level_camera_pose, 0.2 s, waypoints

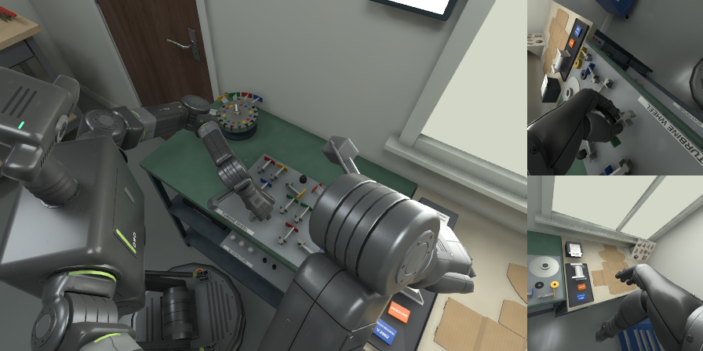R 176 403 140, 0 100 0, 98 0 22, 96, tips 15 -12 123, 21 106 124, 4 106 125, -13 107 122, -28 104 102. L -30 883 500, 0 93 37, -71 -26 65, 1, tips 15 -40 125, 24 -56 126, 6 -56 126, -10 -40 59, -21 -40 54. Base. Camera 943, -1 80 59, 100 1 0
R544601285500600500598500522096t500500500i500500500m500500500r500500500l500500500 L493721375500593537429474565001t500500500i500500500m500500500r500500500l500500500 B500500500

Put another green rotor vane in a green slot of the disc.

L493711382501593537430474567000t502483493i498509496m500508497r500499499l500499499
